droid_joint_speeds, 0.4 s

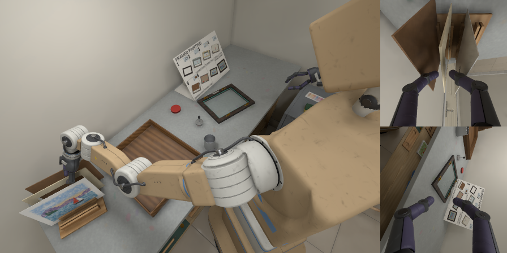R joints 60 59 -76 56 -46 48 30, 482 -376 172, 37 76 -53, 23 48 85, 38, tips 0 -28 146, 0 27 146. L joints 40 44 5 48 12 -81 -30, 386 783 192, -4 58 -82, -97 -20 -10, 20, tips 0 19 146, 0 -18 146. Torso joints 555. Base. Camera -98 384 872, 60 -17 -78, -36 -93 -7

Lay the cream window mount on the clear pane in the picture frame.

[0.00, 0.00, 0.00, 0.00, 0.00, 0.00, 0.00, 0.70, 0.000, 0.000, 0.000, 0.000, 0.000, 0.000, -0.01, -0.01, 0.00, -0.02, 0.00, 0.03, 0.01, 0.84, 0.000, 0.000, 0.000, 0.000, 0.000, 0.000, 0.000, 0.000, 0.000, 0.000]
